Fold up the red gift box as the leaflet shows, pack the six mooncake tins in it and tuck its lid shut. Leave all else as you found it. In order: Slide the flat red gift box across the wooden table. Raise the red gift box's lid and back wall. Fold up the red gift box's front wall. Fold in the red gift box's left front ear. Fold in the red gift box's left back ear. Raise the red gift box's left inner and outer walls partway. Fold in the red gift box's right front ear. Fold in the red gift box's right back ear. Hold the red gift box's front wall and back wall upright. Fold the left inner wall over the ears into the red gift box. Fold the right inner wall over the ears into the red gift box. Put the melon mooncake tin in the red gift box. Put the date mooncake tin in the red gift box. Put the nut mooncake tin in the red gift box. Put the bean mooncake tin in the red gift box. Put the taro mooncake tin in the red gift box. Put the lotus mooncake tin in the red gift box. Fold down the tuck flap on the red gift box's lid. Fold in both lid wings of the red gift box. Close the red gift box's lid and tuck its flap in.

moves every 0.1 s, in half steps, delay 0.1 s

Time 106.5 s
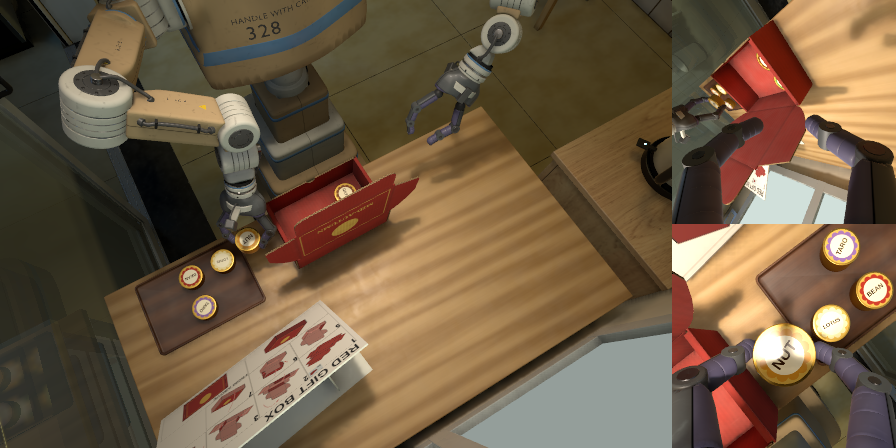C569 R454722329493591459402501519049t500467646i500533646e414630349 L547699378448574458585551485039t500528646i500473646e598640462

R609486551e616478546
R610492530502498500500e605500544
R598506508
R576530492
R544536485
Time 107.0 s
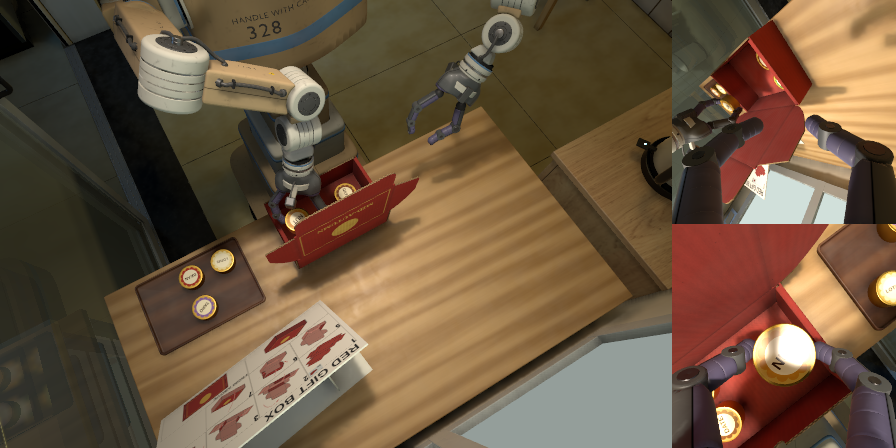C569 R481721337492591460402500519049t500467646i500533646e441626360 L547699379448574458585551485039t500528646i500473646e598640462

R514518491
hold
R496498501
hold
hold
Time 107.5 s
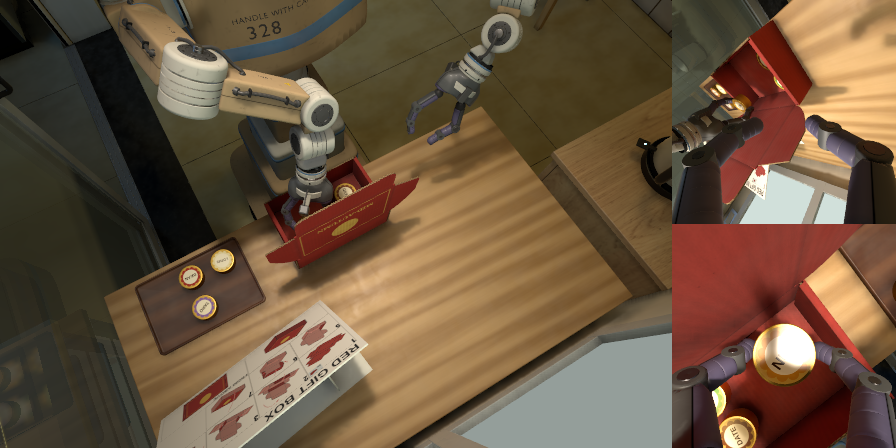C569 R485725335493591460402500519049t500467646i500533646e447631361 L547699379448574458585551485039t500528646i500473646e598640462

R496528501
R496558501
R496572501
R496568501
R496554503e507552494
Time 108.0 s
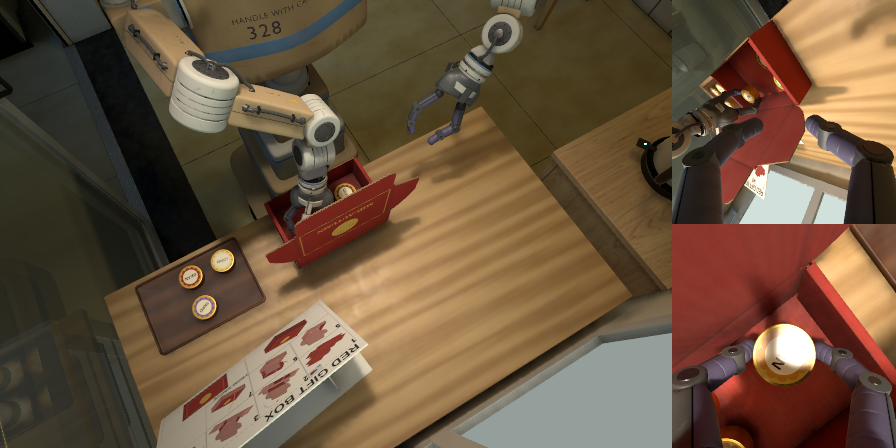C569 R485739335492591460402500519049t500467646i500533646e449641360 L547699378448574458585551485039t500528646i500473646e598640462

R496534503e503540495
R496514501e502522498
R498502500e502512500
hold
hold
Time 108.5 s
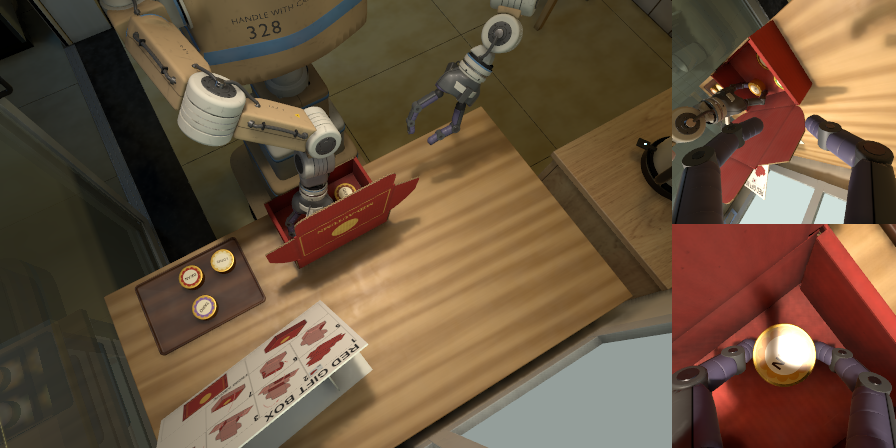C569 R485744335492591460402500519049t500467646i500533646e450646359 L547699379448574458585551485039t500528646i500473646e598640462

R496494501t500509498i500487497
R496488501t500503500i500495500
R496464501t500499500i500501500
R496436501t500497500i500503500
R498410502t500495500i500505500
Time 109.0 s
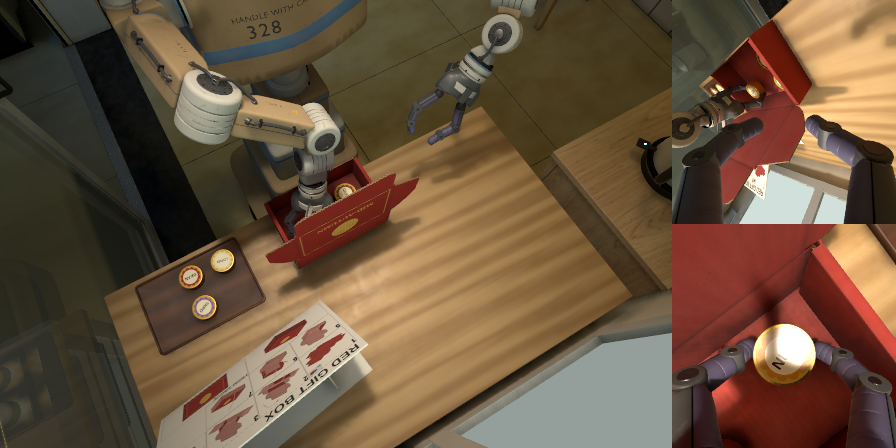C569 R485740335493591460402500518052t500466646i500534647e449644359 L547699378448574458585551485039t500528646i500473646e598640462

R495402505500504500500t500491500i500509500
R475418517502518500500t500493500i500507500e487434515
R451446531502532498500i500504500e487438517
R423472524504546497500e474456503
R404490508504554497500e452488477
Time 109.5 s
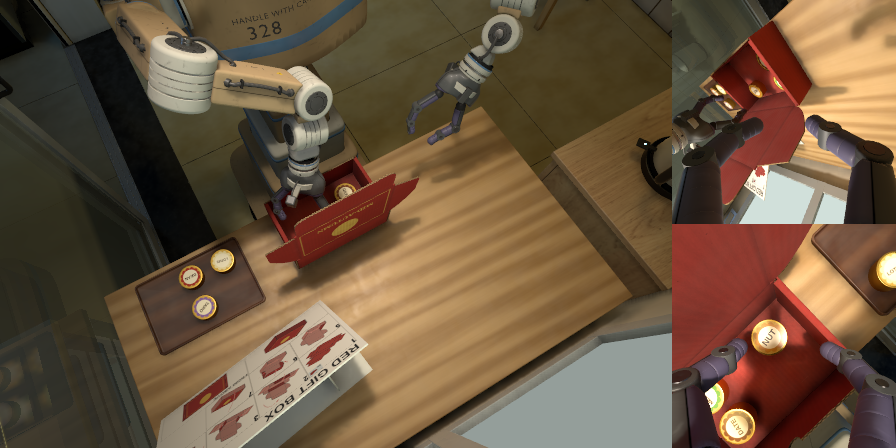C569 R479720339489592462406502533068t500458646i500542647e444627361 L547699379448574458585551485039t500528646i500473646e598640462

R394502493505556497500
R392506483505556497500
R397514474505556497500
R401524463504556497500
R409536454503554495500
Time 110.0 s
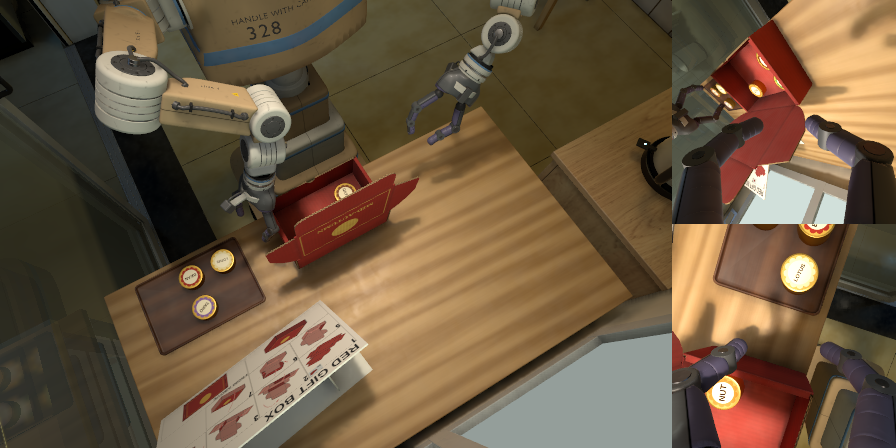C569 R449723334475594477438503578068t500458646i500542647e423628351 L547699379448574458585551485039t500528646i500473646e598640463

R413542444503554495500
R416536442504554497500
R419524443504554497500
R419512445501554496500
R422504447501552496500e471514496
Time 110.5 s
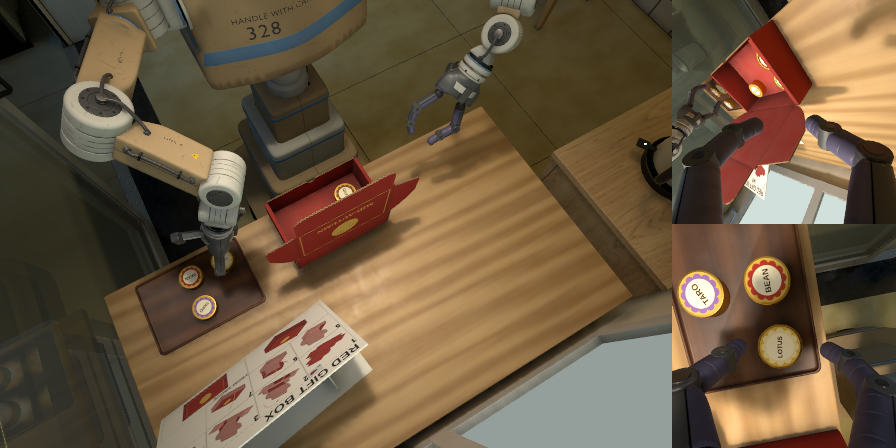C569 R430732321471595493478501598068t500458646i500542647e411636347 L547699378448574458585551485039t500528646i500473646e598640463

R429516453501548496500
R445528462500538498500
R467522480500522500500
R491506494
hold
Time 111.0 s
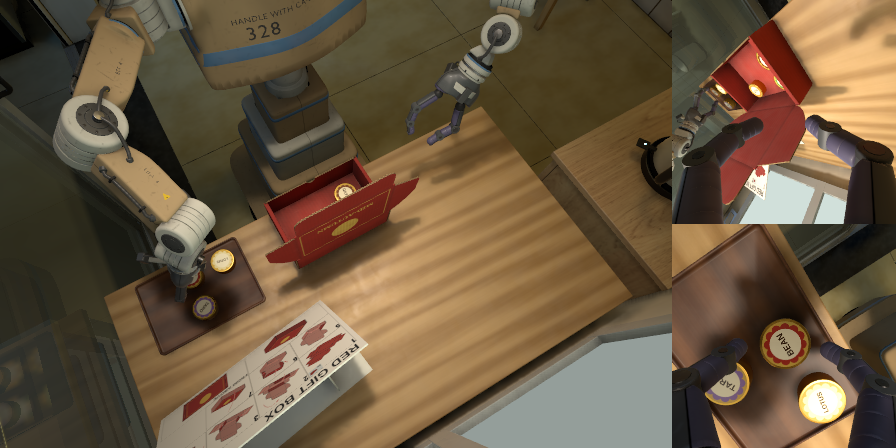C569 R416736312472596504511499599068t500458646i500542647e406642346 L547699378448574458585551485039t500528646i500473646e598640463

hold
hold
hold
R501498504
R503496505
hold
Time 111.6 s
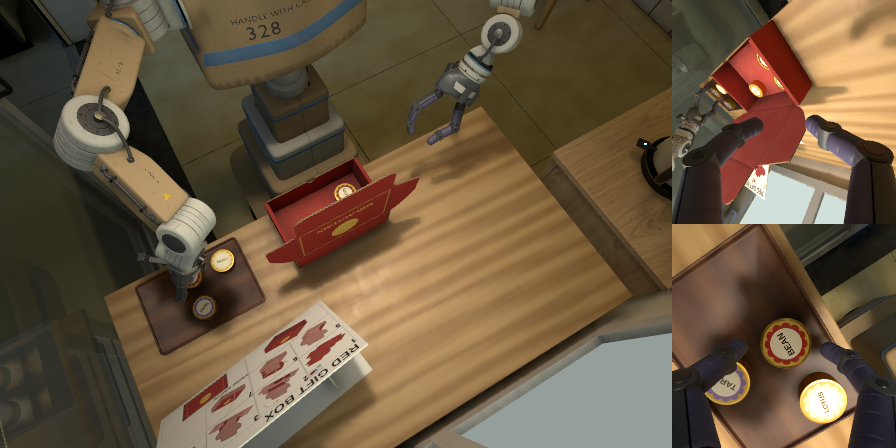C569 R416736312472596503511500599068t500458646i500542647e406642346 L547699378448574458585551485039t500528646i500473646e598640463

hold
R499498504
hold
R498510502t500511500i500489500
R496538503t500512500i500488500
R495548503t500512500i500488500
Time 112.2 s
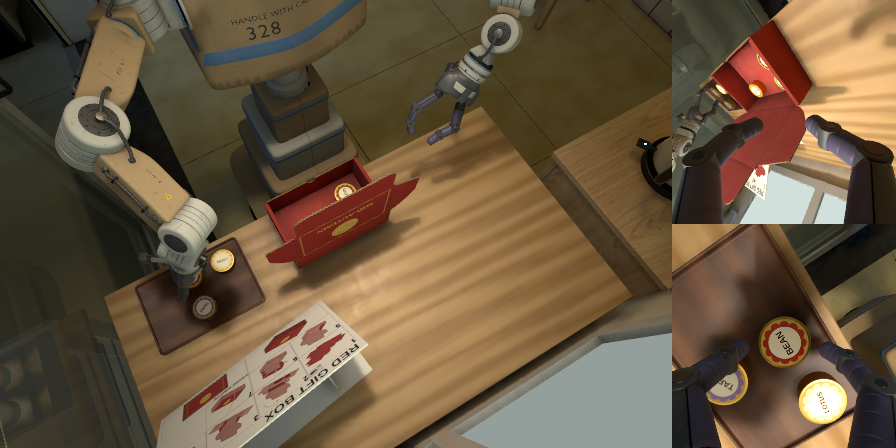C569 R417738312472596503511500599059t500462646i500538647e406642346 L547699378448574458585551485039t500528646i500473646e598640463

R496528503t500502500i500496500
R498506502t500506499i500490498
Rt500510498i500483496
R498482502t500511497i500482495
R501450504t500512497i500482496
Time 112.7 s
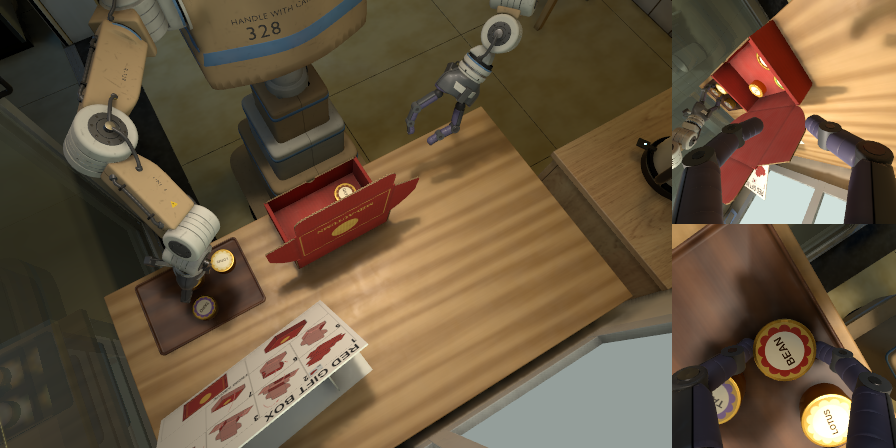C569 R416744312472596503511500599050t500467646i500533647e407647345 L547699378448574458585551485039t500528646i500473646e598640463

R518434517500502498500t500513497
R552444542500508500500
R582462563500512500500
R601470573500512500500e561476508
R599468575502512500500e575462515
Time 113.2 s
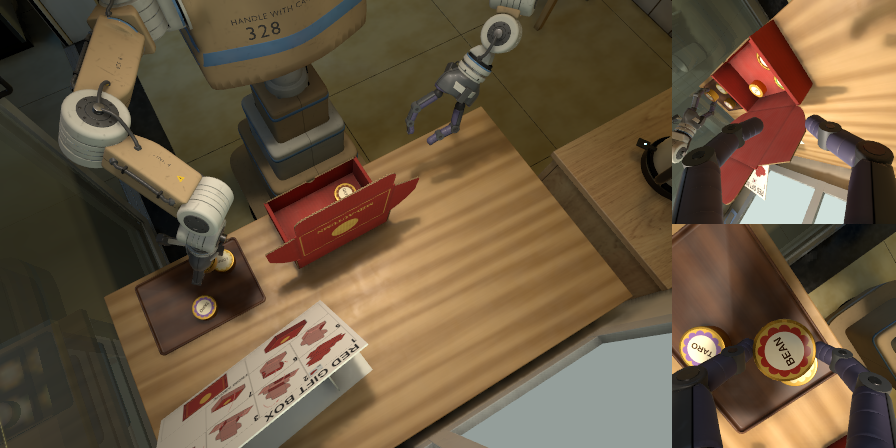C569 R431731323473596504517501598050t500467646i500533646e412638347 L547699378448574458585551485039t500528646i500473646e598640462

R597456576502512500500e576458521
R595450576502514500500e575458527
R598454578502514500500e580464532
R603464573502512500500e590474539
R611478565502512500500e599494543
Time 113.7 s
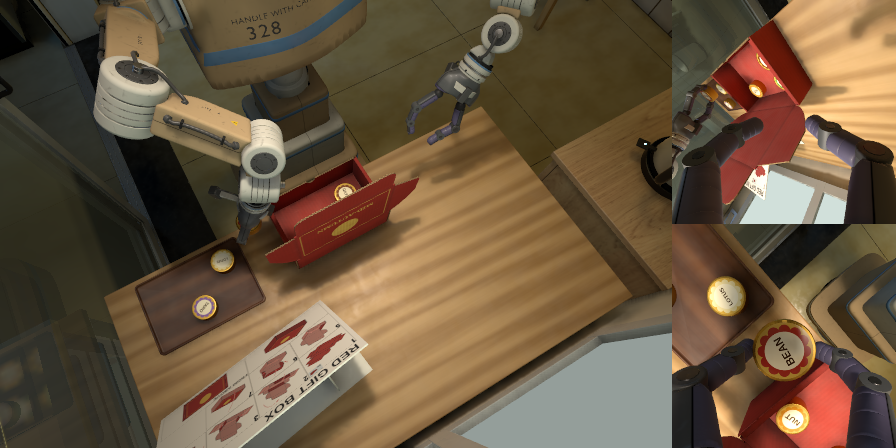C569 R458721342473596507528500596050t500467646i500533646e431627354 L547699378448574458585551485039t500528646i500473646e598640462

R606500549500512500500
R585528527500510500500
R560536514500506498500
R526522505
hold
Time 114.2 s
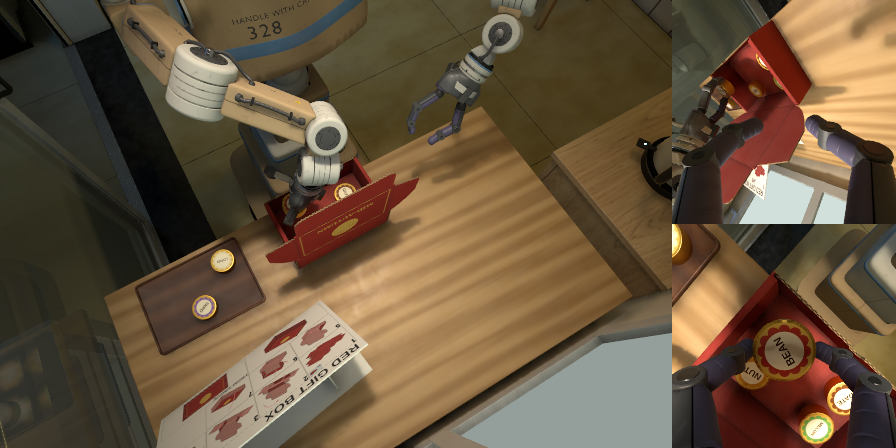C569 R478725349473596509535501594050t500467646i500533646e449633362 L547700378448574458585551485039t500528646i500473646e598640462

hold
hold
hold
hold
R494498499
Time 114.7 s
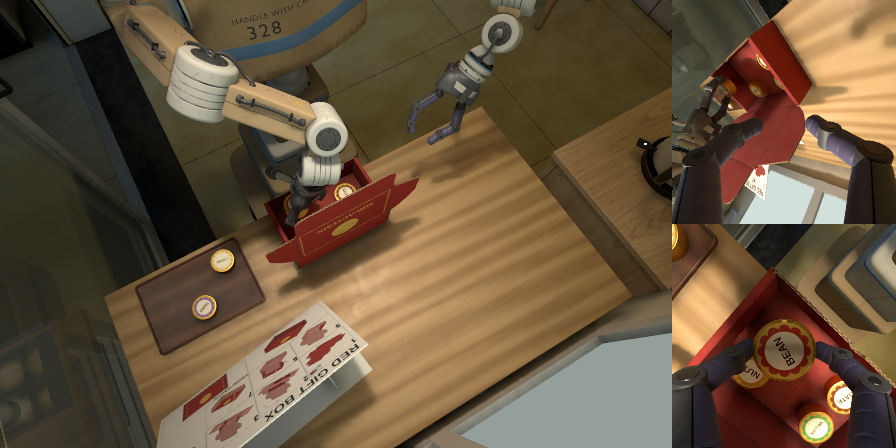C569 R478725349474596509535500594050t500467646i500533646e449634362 L547699379448574458585551485039t500528646i500473646e598640463

hold
R494498499
hold
hold
R496528503
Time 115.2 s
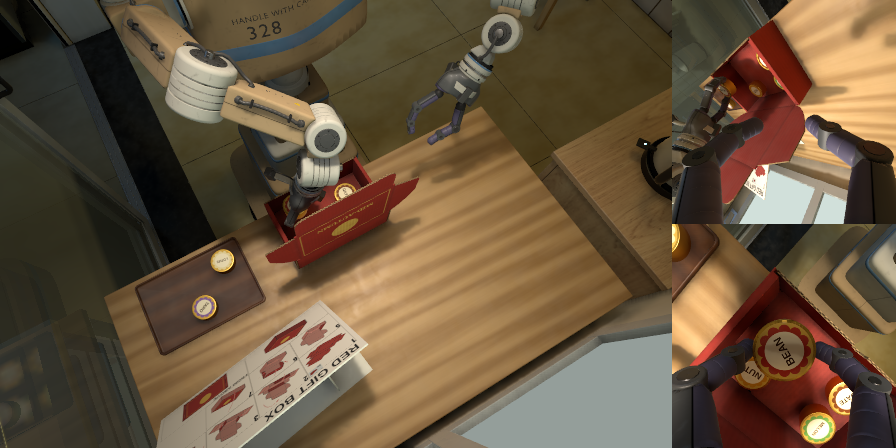C569 R477726348474596509535500594050t500467646i500533646e449634362 L547699379448574458585551485039t500528646i500473646e598640463

R496558501
R496574501
R496570501
R496552503
R496534503
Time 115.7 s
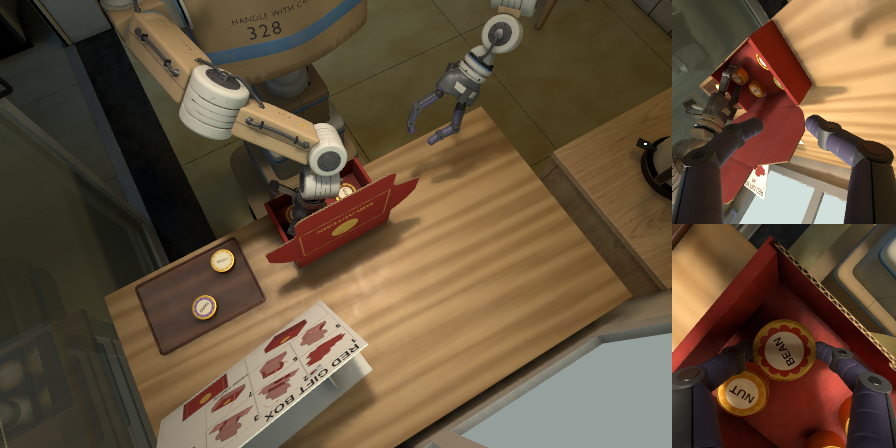C569 R477742348474596510535500594050t500467646i500533646e452646361 L547699378448574458585551485039t500528646i500473646e598640462

R496514501
hold
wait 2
R496496503t500506499i500491499
R496488503t500501500i500499500
R496462503t500498500i500502500
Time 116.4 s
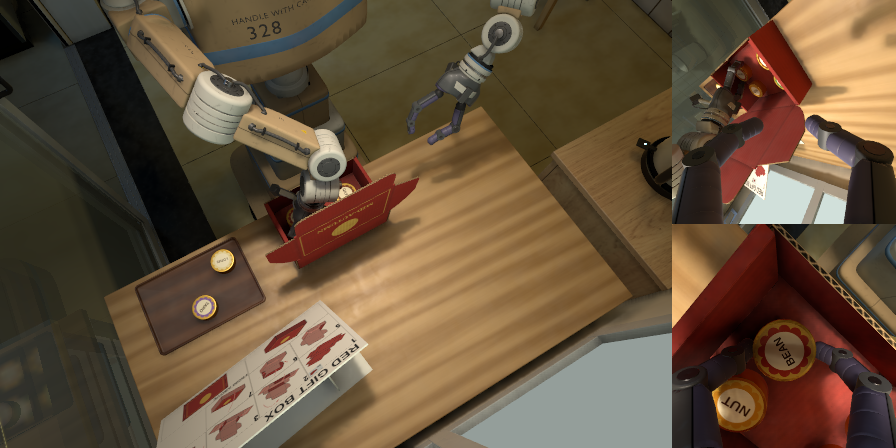C569 R477744348474596509535501594050t500467646i500533646e452647361 L547699379448574458585551485039t500528646i500473646e598640462

R496434501t500496500i500504500
R496408501t500491500i500508500
R489400498
R455416481498502492500i500505500e441432482
R418446460495502485500
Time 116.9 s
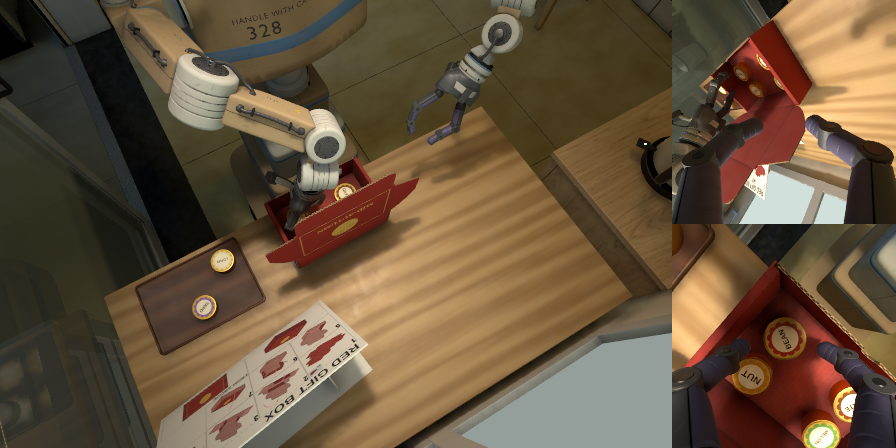C569 R477727348475596509535501594065t500459646i500540647e448635361 L547699379448574458585551485039t500528646i500473646e598640463

R396476442492500481500
R391496429490500480500
R401520416490500480500
R412538408490500480500e390544474
R419548404488502480500e399566478
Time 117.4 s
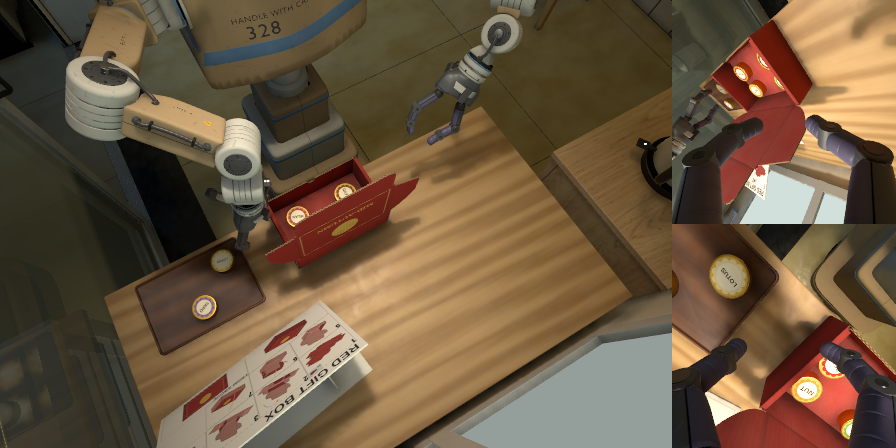C569 R453722332491600501536502593068t500457646i500542647e414627350 L547699378448574458585551485039t500528646i500473646e598640463

R419546402487502478500e405570487
R416532401487500478500
R416518401487500478500
R427520413488500482500e452542504
R445528434489500486500
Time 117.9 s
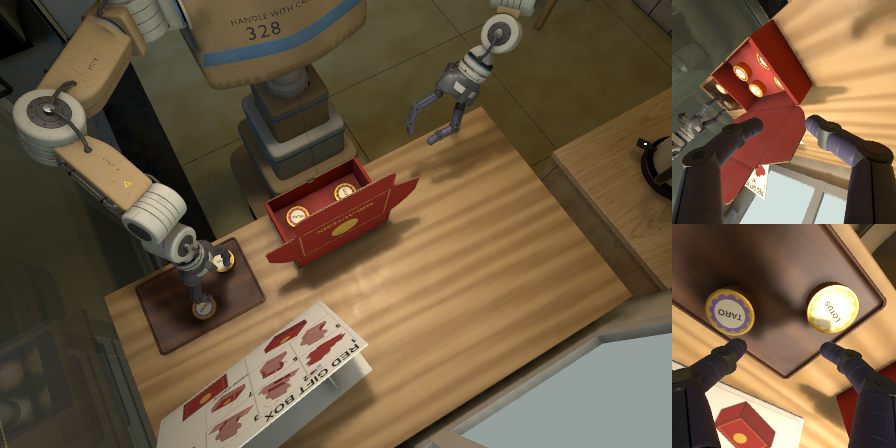C569 R430733303513599491537504593068t500457646i500542647e388644348 L547699378448574458585551485039t500528646i500473646e598640463

R468522462
R489506486497502496500
hold
hold
R501496504498500500500
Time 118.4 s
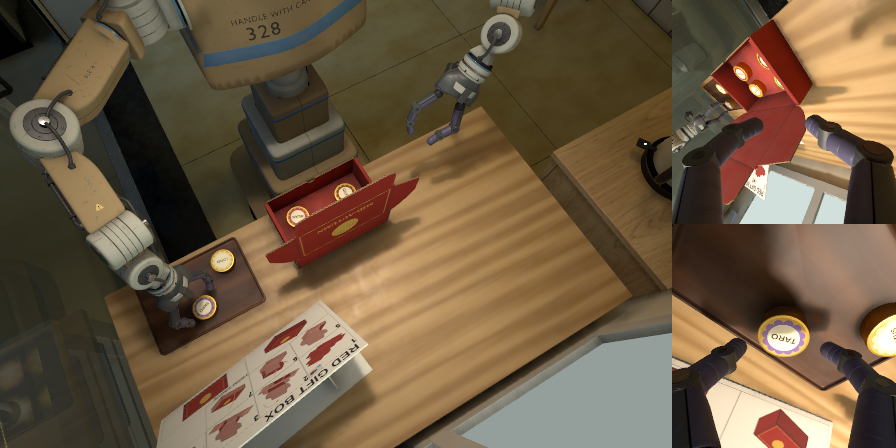C569 R424737295517598488538505593068t500457646i500542647e386647348 L547699378448574458585551485039t500528646i500473646e598640463

hold
R500512502t500512500i500488500
R502540498
R499546496t500512500i500488500
R498526498t500503499i500496499
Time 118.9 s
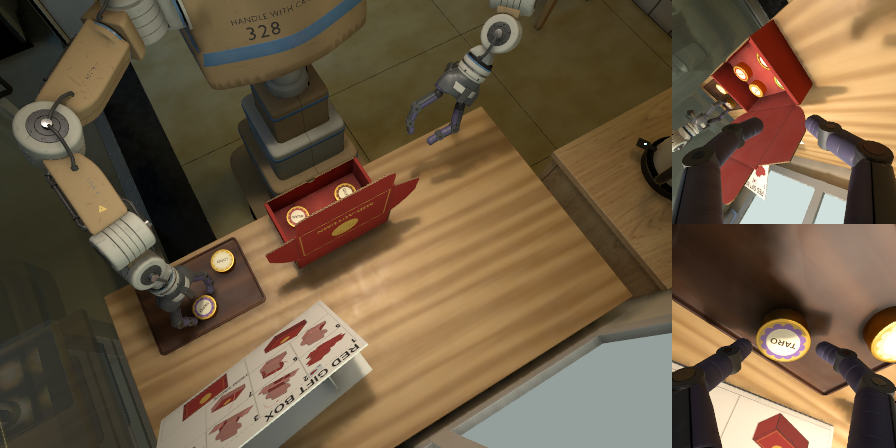C569 R425740295517598487537505593053t500465646i500535647e387649348 L547699378448574458585551485039t500528646i500473646e598640463

Rt500506499i500490498
Rt500510498i500483496
R501480504t500511498i500482496
R501448504t500512497i500482496
R517436521i500482496
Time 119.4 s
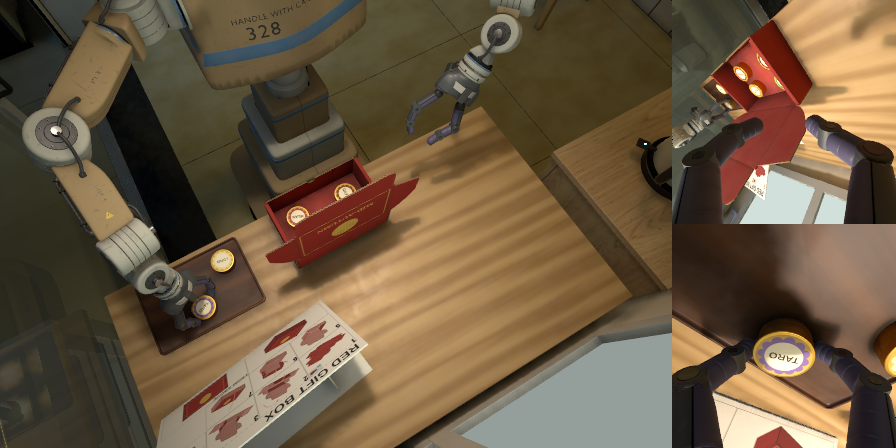C569 R425742295517598487537505593050t500467646i500533647e387649348 L547699378448574458585551485039t500528646i500473646e598640463

R543448552
R565464578
R578472592e508480500
R579472594502498500500
R578460592
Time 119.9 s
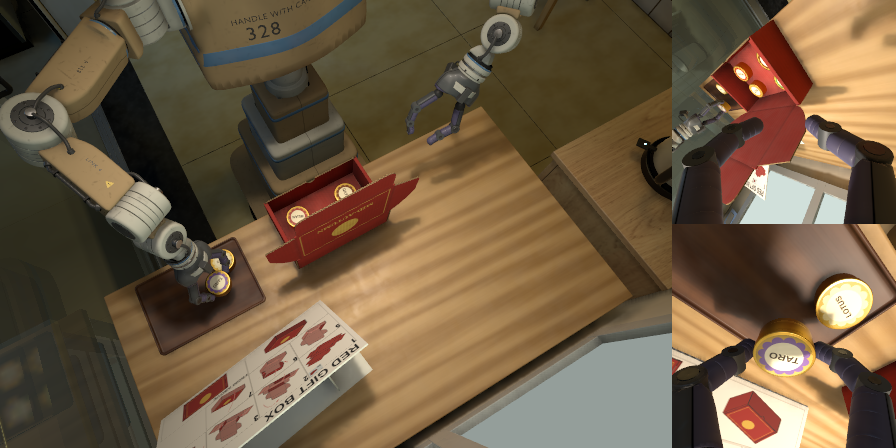C569 R437732309517598487538506592049t500467646i500533647e384644349 L547699378448574458585551485039t500528646i500473646e598640463

R579452588
R583452587
R590462581
R601474575e596476492
R608488569e610480498
